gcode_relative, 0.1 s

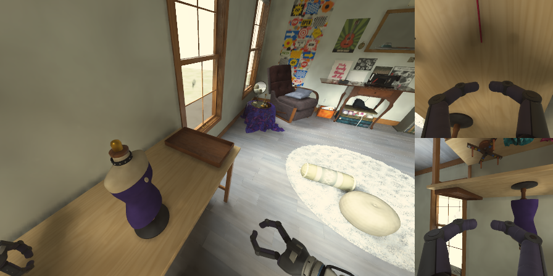R 308 -165 187, 74 57 -34, -60 80 3, 22, tips 0 -19 130, 0 19 130. L 248 600 89, 15 -14 -98, 64 77 -1, 15, tips 0 16 130, 0 -16 131. Base. Camera 102 1 704, 82 0 -58, 0 -100 0

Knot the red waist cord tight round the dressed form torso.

T1 G91 G1 X0.0 Y0.0 Z0.0 A0.0 B0.0 C0.0 S21.9
T2 G91 G1 X-15.5 Y11.4 Z-6.7 A1.7 B2.3 C1.3 S15.8
